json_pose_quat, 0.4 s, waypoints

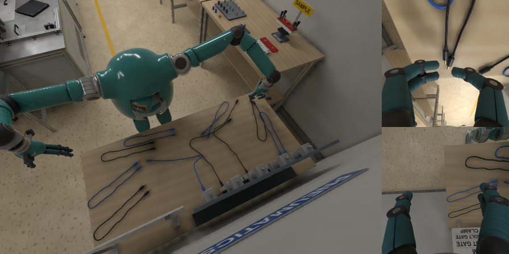R 315 -464 255, 0 0 -100, 0 100 0, 126, tips 0 -75 146, 12 74 147, -12 74 147. L 274 680 49, -15 1 -99, -12 -99 0, 21, tips 0 19 129, 12 -18 131, -12 -18 131. Base. Camera 750 -22 974, -42 20 -88, 40 92 2
{"right": {"position": [0.315, -0.464, 0.255], "rotation": [0.001, 0.000, 1.000, 0.000], "gripper": 0.126, "thumb": [0.000, -0.075, 0.146], "index": [0.012, 0.074, 0.147], "middle": [-0.012, 0.074, 0.147]}, "left": {"position": [0.274, 0.680, 0.049], "rotation": [0.003, -0.995, 0.059, 0.075], "gripper": 0.021, "thumb": [0.000, 0.019, 0.129], "index": [0.012, -0.018, 0.131], "middle": [-0.012, -0.018, 0.131]}, "base": [0.000, 0.000, 0.000]}

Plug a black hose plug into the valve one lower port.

{"left": {"position": [0.273, 0.681, 0.034], "rotation": [0.004, -0.996, 0.058, 0.074], "thumb": [0.000, 0.020, 0.130], "index": [0.012, -0.019, 0.131], "middle": [-0.012, -0.019, 0.130]}}
